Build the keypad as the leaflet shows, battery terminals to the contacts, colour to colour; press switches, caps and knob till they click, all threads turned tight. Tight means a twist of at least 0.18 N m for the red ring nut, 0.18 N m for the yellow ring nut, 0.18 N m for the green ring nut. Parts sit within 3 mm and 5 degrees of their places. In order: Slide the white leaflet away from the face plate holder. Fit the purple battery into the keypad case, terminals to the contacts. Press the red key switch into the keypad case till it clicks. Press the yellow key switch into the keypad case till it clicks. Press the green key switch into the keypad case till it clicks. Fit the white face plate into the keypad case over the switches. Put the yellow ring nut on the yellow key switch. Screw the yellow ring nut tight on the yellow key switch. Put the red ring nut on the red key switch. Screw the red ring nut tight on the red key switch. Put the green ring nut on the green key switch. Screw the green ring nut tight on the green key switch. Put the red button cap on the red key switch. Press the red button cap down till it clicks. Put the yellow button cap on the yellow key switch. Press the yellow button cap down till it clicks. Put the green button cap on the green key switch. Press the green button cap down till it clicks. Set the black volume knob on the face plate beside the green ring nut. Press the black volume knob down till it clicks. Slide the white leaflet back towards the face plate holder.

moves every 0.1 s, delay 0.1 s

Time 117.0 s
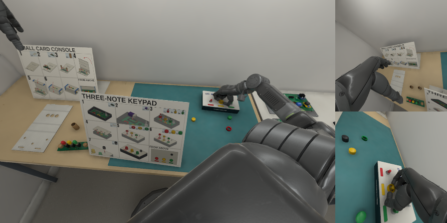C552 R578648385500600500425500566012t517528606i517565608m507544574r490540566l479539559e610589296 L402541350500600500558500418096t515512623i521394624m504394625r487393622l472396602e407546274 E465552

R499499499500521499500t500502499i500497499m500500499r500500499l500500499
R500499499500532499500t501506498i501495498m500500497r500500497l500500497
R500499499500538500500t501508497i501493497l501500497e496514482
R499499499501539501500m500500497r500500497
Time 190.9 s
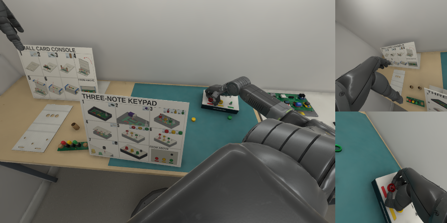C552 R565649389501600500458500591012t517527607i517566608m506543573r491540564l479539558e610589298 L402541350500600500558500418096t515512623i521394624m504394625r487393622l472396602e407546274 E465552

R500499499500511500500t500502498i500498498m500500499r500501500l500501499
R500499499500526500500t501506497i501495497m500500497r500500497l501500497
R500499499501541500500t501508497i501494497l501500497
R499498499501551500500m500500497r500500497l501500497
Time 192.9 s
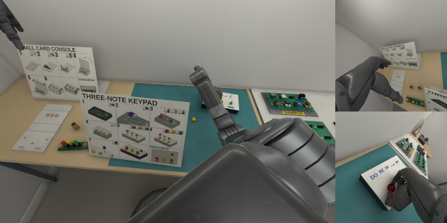C552 R565648388501600500599499513011t517529607i517565608m506544563r490541556l478541551e565616311 L402541350500600500558500418096t515512623i521394624m504394625r487393622l472396602e408546274 E465552

R501499499500455500500t499498500i500502500
R501499498500454500500t499498499
R501499498500453500500
R500499499500453500500e547478481
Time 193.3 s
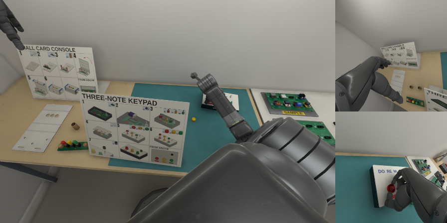C552 R565649389501600500575499566015t517526607i517567608m506544564r491541557l478540552e581614302 L402541350500600500558500418096t515512623i521394624m504394625r487393622l472396602e408546274 E465552

R499499499499453500500
R498498499499452501500m500500503r500500502l501500502
R499499499500452501500
R499499499500454501500
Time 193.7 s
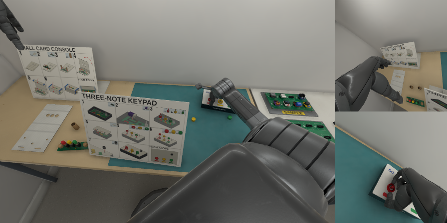C552 R565648389501600499517500598016t516525606i517568608m506544565r491541558l478540552e599603296 L402541351500600500558500418096t515512623i521394624m504394625r487393622l472396602e407546274 E465552

R499499499500462501500i500501500m500500502r500500502l500500502
R499499499500471501500
R500499499501483501500l500499501
Rm500500501
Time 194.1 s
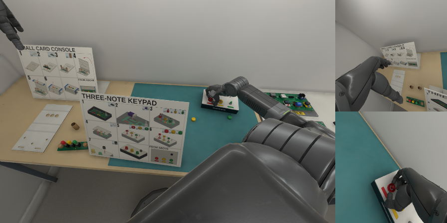C552 R564648389501600500463500593016t516525606i517568607m506544568r491540560l479540555e609589298 L402540350500600500558500418096t515512623i521394624m504394625r487393622l472396602e407546274 E465552

Rm500500502r500500501l500499501
hold
Rt501502500i500498500m500500505r499500505l500500504
R499498500500501500500t501505500i500495500m500500505
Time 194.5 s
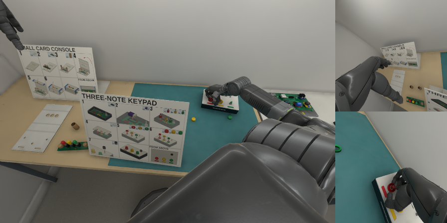C552 R565648389500600501458499591016t516525606i517568607m506543570r491540562l478539556e610588298 L402541350500600500558500418096t515512623i521394624m504394625r487393622l472396602e407546274 E465552

R499498501500502500500
R499499501500505499500i500501500
R499499500500510499500t500501499i500499499
R499499499500524500500t501504498i501496498m500500497r500500498l501500498
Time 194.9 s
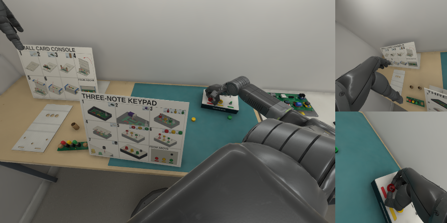C552 R564648390501600500462500593012t517528606i517566608m506543574r490540566l478539559e610589299 L402540350500600500558500418096t515512623i521394624m504394625r487393622l472396602e407546274 E465552

R500499499500540500500t501507497i501492497r500500497
R500498499500551500500t501506498m500500497l501501497
R499498499501556500500t501507498i501493498m500500497r500500497
R499498500501556500500m500500497r500500497l501501498
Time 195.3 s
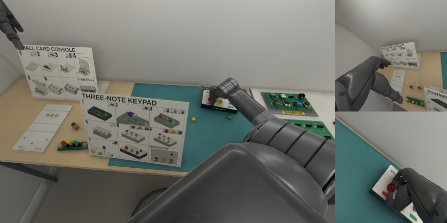C552 R565649389500600499520501598011t517528606i518564607m506543571r490540563l479540557e601601296 L402540350500600500558500418096t515512623i521394624m504394625r487393622l472396602e407546274 E465552

R499498500501557500500m500500497l500500498
R499498500500556499500m500500497r500500497l500500498e446519528
R499498500500556499500
R499498500500550499500m500500497r500501497l500501498
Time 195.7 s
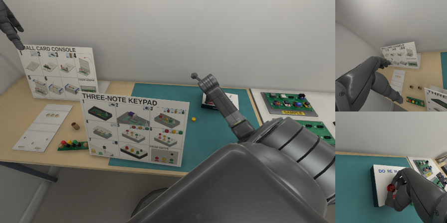C552 R565649389500600500584500553010t517528607i518564608m507544567r490540560l478540554e580614303 L402541351500600500558500418096t515512623i521394624m504394625r487393622l472396602e408546274 E465552

R499498500500540500500
R499498500500525500500m500500497r500501498l500501498
hold
R500498499
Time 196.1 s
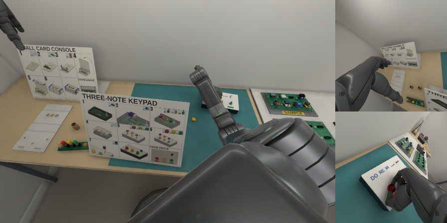C552 R564649389500600500600500508010t516529607i518564608m507544564r490541557l478541552e564615312 L402541351500600500558500418096t515512623i521394624m504394625r487393622l472396602e408546274 E465552

Rt502507497m500502499r500501499
Rt501506497i501494497m500501499
R500498500500497500500t500503499i500497499m500501500
R500498500500493500500t500499500i500501500m500499501r500499500
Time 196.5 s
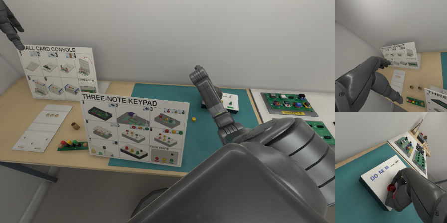C552 R564649389500600500600500508011t517529606i518564608m507545563r490542556l478541551e564615313 L402541350500600500558500418096t515512623i521394624m504394625r487393622l472396602e408546274 E465552

R501498500500479500500e522499489
R501498499500464500500t500498500i500502500
R501498499500455500500t500497500i500502500
R501499498500453500500
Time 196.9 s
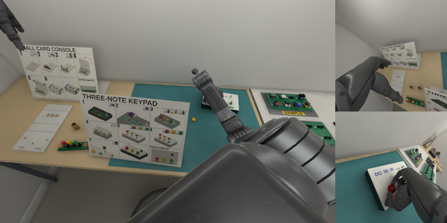C552 R565649389500600500590500544014t517527607i517566608m507544564r490541556l478541551e572615308 L402541350500600500558500418096t515512623i521394624m504394625r487393622l472396602e408546274 E465552

R501498499500453500500t499498500e548484478
R500498499500453500500
R499498499500453500500t499500500
R499499499500453500500t501501500i500501500m500499504r500499502l500500502
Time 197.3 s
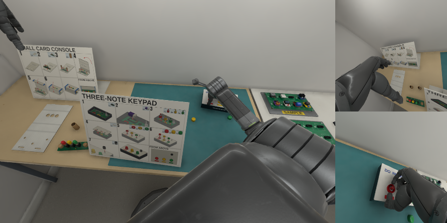C552 R565649389501600500543500590017t516524607i517568608m507544564r490541556l478541551e591609299 L402541351500600500558500418096t515512623i521394624m504394625r487393622l472396602e407546274 E465552

R500499500500453500500
R500499499500454501500m500500505l500500503
R500498499500461501500r500500502
R500498500500470501500
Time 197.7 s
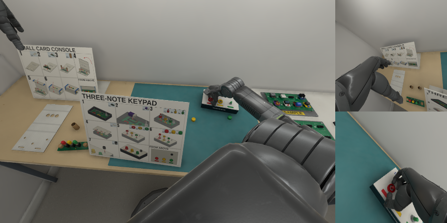C552 R564649390501600500485500599016t517525607i517568608m507543568r490540558l478541553e606595297 L402541351500600500558500418096t515512623i521394624m504394625r487393622l472396602e407546274 E465552

R499498500500483501500m500500501r500500502l500499501
Rm500500502r500500502l500500501
R500499498500499500500m500500503l500500502
Rm500500503r500500502
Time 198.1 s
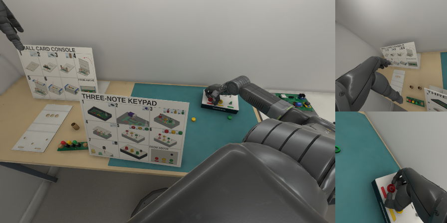C552 R564648390500600500458500591016t517525607i517568608m507543571r490540561l478541555e610587300 L402541350500600500558500418096t515512623i521394624m504394625r487393622l472396602e407546274 E465552

Rt500502500i500498500m500500503r500500505l501498504
Rt500505500i500495500
R500498500500502500500
R500498500500505500500i501495500
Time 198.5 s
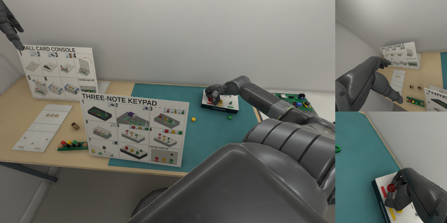C552 R564648390500600500458500591013t517527607i517566608m507543574r490540565l478539559e610587300 L402541350500600500558500418096t515512623i521394624m504394625r487393622l472396602e407546274 E465552

R500499499501509500500t500501499i500498499
R500499499500522500500t501504497i501496497m500500497r500500497l500500498
R500499499500538500500t501507496i501493496l501500497
R500499498501550500500i501494497m500500497r500500497
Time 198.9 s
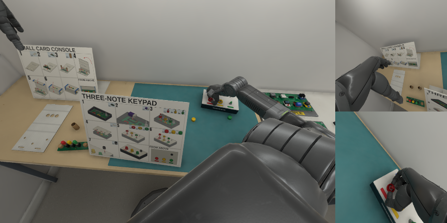C552 R565649390500600499481501598011t517528606i518564607m507543572r490540565l478539559e608591298 L402541350500600500558500418096t515512623i521394624m504394625r487393622l472396602e407546274 E465552

R499498499501555500500t502508497i501493498m500500497r500500497l501501497
R499498499500556500500m500500497r500500497
R498498500500556499500m500500497r500500497l500500498e450528522
R498498500500557499500m500500497r500500497l500500498
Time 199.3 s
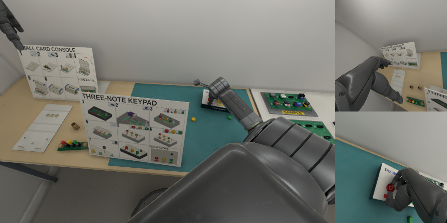C552 R565649389499600500555500583010t517528607i518564607m507543569r490540561l479540555e593608298 L402541350500600500558500418096t515512623i521394624m504394625r487393622l472396602e407546274 E465552

R499498501500556499500
R499498500500550500500m500500497r500501498l500501498
R499498499500540500500
R499498499500525499500
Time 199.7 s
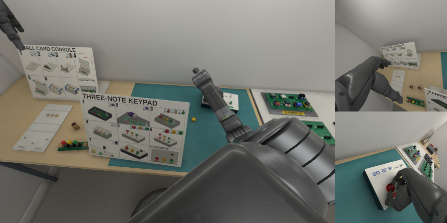C552 R565649389500600501597500523010t517528607i518564608m507543565r491540558l479540553e571615309 L402541351500600500558500418096t515512623i521394624m504394625r487393622l472396602e408546274 E465552

R500498499499511499500m500501498r499501498l500501498
hold
hold
R501498499500496500500t501507497r500501500
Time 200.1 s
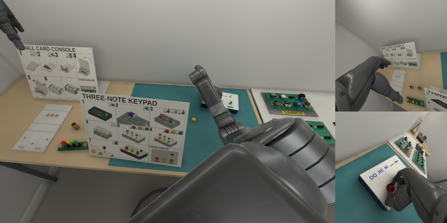C552 R565649389501600500600499507011t517529607i518564608m507544563r490541556l478542551e564614313 L402541350500600500558500418096t515512623i521394624m504394625r487393622l472396602e408546274 E465552

R501498500500490500500t500503499i500497499e513499495
R501498500500475500500t499500500i500501500r500500501
R501498500500461500500t500499500r500499500
R501499499500454500500t500498500i500502500
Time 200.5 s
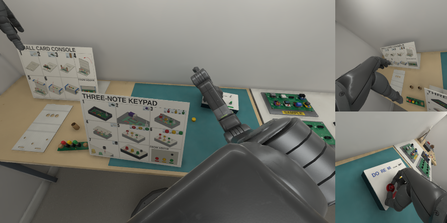C552 R565648389501600500595499531012t517528607i517565608m507544563r490542557l478542551e570614311 L402541350500600500558500418096t515512623i521394624m504394625r487393622l472396602e408546274 E465552

R501499499500452500500t500497500e548487476
R500499499500452500500t499497500i500502500
R500499500499453500500
R499499499499453500500i500502500m500499503r500500502l500499501
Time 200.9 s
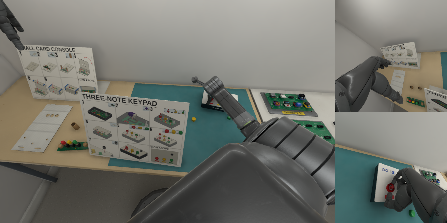C552 R565649390501600500555499584016t517525607i517567608m507544563r490541556l478542551e588610301 L402541350500600500558500418096t515512623i521394624m504394625r487393622l472396602e407546274 E465552

R499499499500453501500t500500499
R499499499500452501500i499502500l500500501
R499499499500454500500t500501500l500500501
R499499499500462500500
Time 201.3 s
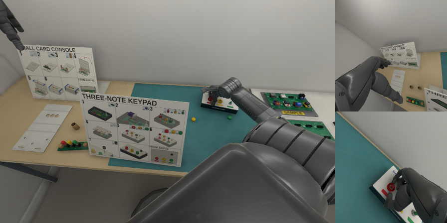C552 R565649390501600500491500600017t517524606i517569608m507543566r490541558l478541552e604597297 L402541351500600500558500418096t515512623i521394624m504394625r487393622l472396602e407546274 E465552

R499499499500472501500e516468511
R499499499500485501500
R500499499
R500499499500499500500i500499500
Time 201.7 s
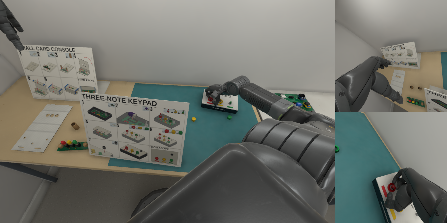C552 R565648390500600500458500591017t517525607i517569608m507543566r490541558l478541552e611585300 L402541350500600500558500418096t515512623i521394624m504394625r487393622l472396602e407546274 E465552

hold
hold
R499499500500501500500t501503499i500497500m500500509r500499508l501498507
R498499501500502500500t501505499i501495500
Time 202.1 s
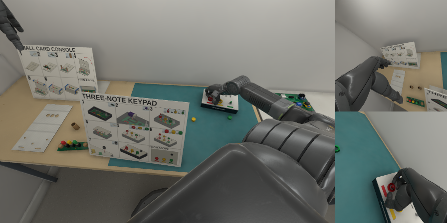C552 R565648390500600500458500591016t517525607i517569608m507543566r490541559l478541553e611585301 L402541350500600500558500418096t515512623i521394624m504394625r487393622l472396602e407546274 E465552

R499499500500505500500
R500499499500511500500t500500501i500498500
R500499498500526500500t500501499i500498499m500500499
R500499498500541500500t501504498i501495498m500500497r500500497l501501498
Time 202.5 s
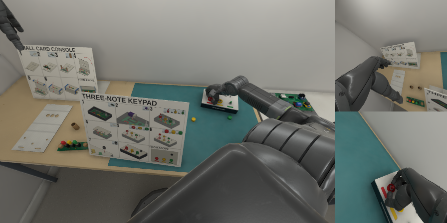C552 R564649390500600500470500595012t517528607i518565608m507543574r490540566l479539559e610587300 L402541350500600500558500418096t515512623i521394624m504394625r487393622l472396602e407546274 E465552

R500499499501551500500t501507497i501493497
R500498499501555499500m500500497r500500497l501500497
R500498499501556499500t501508497i501492497m500500497r500500497l500500498
R499498499501556500500m500500497r500500497l500500498
